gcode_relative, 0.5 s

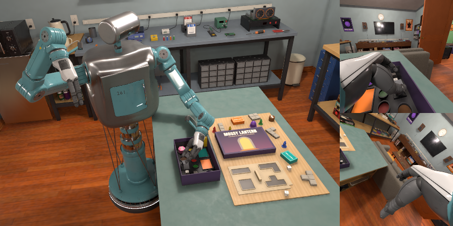R 489 -287 474, 0 0 -100, 100 0 0, 96, tips 15 -12 123, 21 106 124, 4 106 125. L 596 103 67, 3 -73 -69, -95 20 -25, 29, tips 15 -16 125, 15 -78 125, 6 -43 75. Base. Camera 1437 -329 958, -76 33 -56, 44 90 -6

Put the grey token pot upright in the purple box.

T2 G91 G1 X0.1 Y-0.6 Z-32.8 A-0.3 B0.4 C0.0 S29.5
